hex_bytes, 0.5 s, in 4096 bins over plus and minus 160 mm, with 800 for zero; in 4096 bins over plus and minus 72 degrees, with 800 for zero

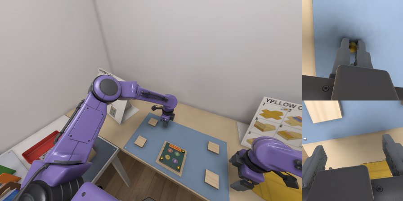R 358 518 131, 0 100 0, 47 0 88, 94. L 99 571 427, 0 100 0, -47 0 -88, 13. Base. Camera 590, 0 64 77, 100 0 0

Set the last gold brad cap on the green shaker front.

8008008008008008000009C9B7C694800800800FFF800800800
